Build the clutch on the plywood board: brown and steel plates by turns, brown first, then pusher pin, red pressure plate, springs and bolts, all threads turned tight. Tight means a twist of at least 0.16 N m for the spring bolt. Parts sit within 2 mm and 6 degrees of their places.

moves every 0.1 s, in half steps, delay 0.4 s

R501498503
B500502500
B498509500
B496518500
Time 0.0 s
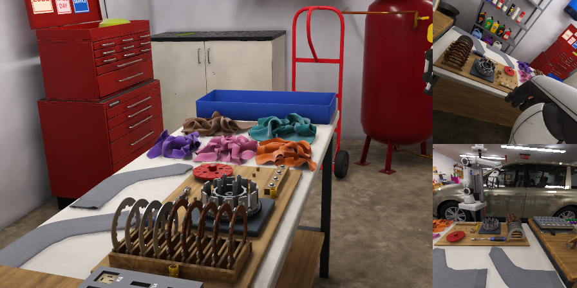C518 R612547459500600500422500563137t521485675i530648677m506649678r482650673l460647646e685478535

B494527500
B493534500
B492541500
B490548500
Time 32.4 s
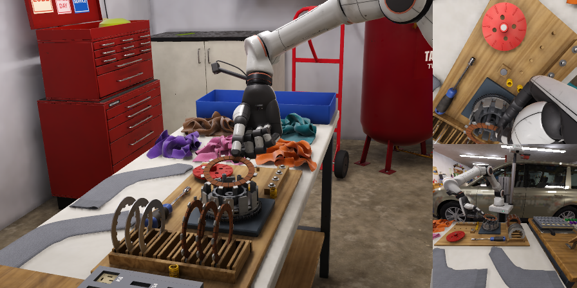C518 R508592516469533411517594529000t522558676i524576678m509564589r485561579l469560572e592507488

hold
hold
hold
R500508500496500498500
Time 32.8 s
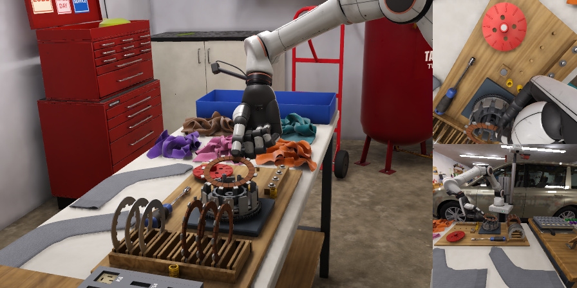C518 R508592516469533411517594529000t522558676i524576678m509564589r485561579l469560572e592507488

R502518501492502498500
R502528501490502497500
R503530499490502497500
R503526499
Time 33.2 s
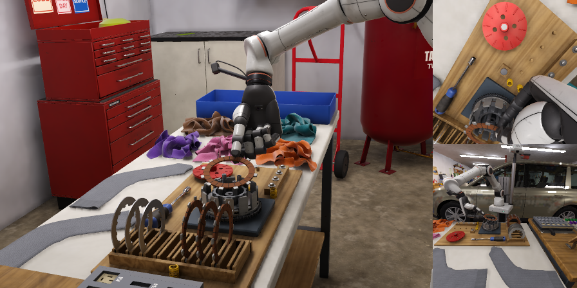C518 R508593516470532410517594528000t522558676i524576678m509564589r485561579l469560572e591507488

R503520499498500499500
R503512499
R501508498
hold
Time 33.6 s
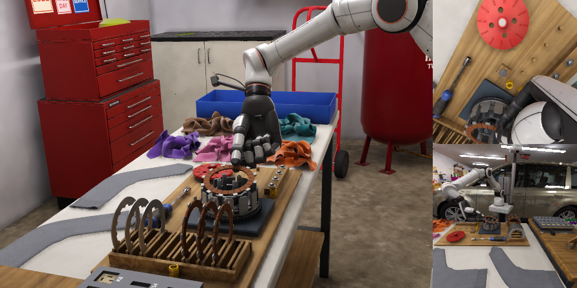C518 R508599516469527409519596522000t522558676i524576678m509564589r485561579l469560572e589512492

R502500501
hold
hold
R501496498t502512496i502487495
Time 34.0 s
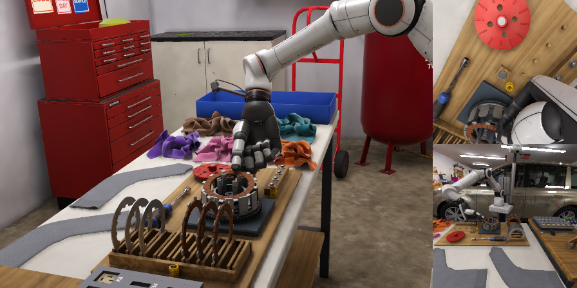C518 R508601516469527409520596522000t522558676i524576678m509564589r485561579l469560572e589513492

R501494498t501504499i501496499
R502492505505500498500t500499500i500501500
R503488512513500495500t500499500i500501500
R503488512531500491500t500499500i500501500
R504492506545500486500t500498500i499502500
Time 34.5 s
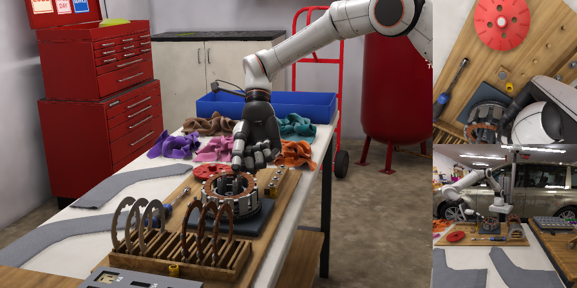C518 R508601516469527409520596522000t522558676i524576678m509564589r485561579l469560572e589513492

R500500496547500485500t500496500i499504500m500500501r500500501l500500501
R497512492542500487500t500495500m500498507r500498506l501498505
R497516492527500491500i499503500m500499506r500498505l500498504
R500514496511500496500m499499510r500497508l501497507
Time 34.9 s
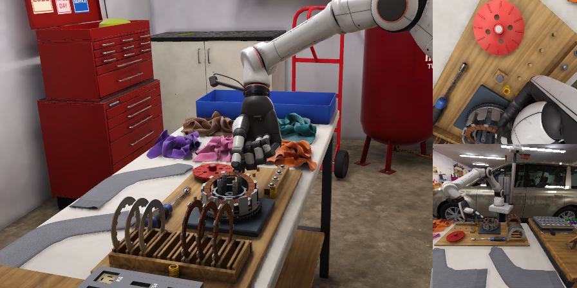C518 R508600518471539413524591533000t522556676i524578678m509564589r485561579l469560572e590509489

R503508499t500499500m499501506r500500505l500500505
Rm500502505r500501505
Ri500501500m500500503r500500503l501500502
Rm500500503r500500503l501500502
